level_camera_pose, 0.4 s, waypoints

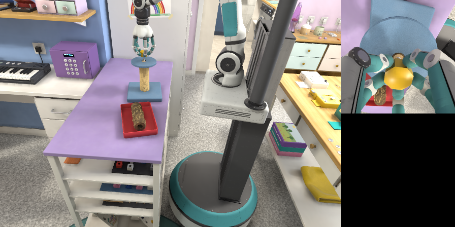R -125 448 1159, 0 100 0, 80 0 -61, 33, tips 0 -24 146, 23 -7 146, 14 20 146, -14 20 146, -22 -7 145. Base. Camera 1505, 3 59 81, 100 -4 0
R469612540500600500580500439033t500500500i500500500m500500500r500500500l500500500 B500500500

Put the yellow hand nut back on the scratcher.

R468616540500600500579500439018t500518491i476508486m486479486r514479486l523508487
